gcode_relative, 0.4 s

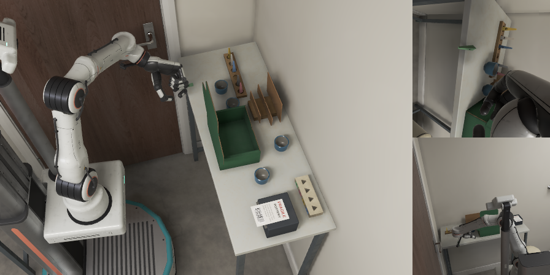R 436 335 106, 27 -77 -58, 84 48 -26, 10, tips 25 44 155, 25 89 157, 9 62 105, -14 57 94, -30 56 85. Base. Camera 470 -794 1541, 3 55 -84, 99 -12 -4

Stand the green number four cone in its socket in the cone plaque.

G91 G1 X8.3 Y31.7 Z-11.1 A-14.0 B7.7 C26.7 S9.9
